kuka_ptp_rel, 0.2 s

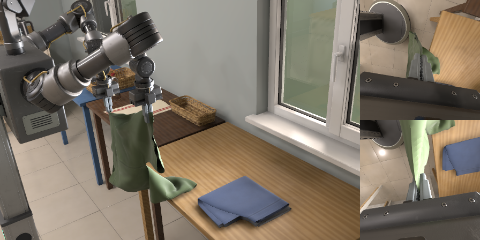R joints 132 43 -126 135 -65 17 -94, 397 -295 1225, 0 0 -100, 100 0 0, 3. L joints 112 10 -118 126 -59 5 111, 397 100 1135, 0 1 -100, 100 0 0, 3. Torso joints 925. Base. Camera -189 -1485 1836, 47 77 -43, 83 -55 -8

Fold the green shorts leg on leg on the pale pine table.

R: PTP_REL {A1 0.32, A2 1.22, A3 -0.45, A4 1.14, A5 -0.31, A6 -0.50, A7 -0.21}
R: GRIP(4.7)
L: PTP_REL {A1 -0.14, A2 -1.12, A3 0.20, A4 0.49, A5 0.22, A6 -0.44, A7 1.55}
L: GRIP(0.0)
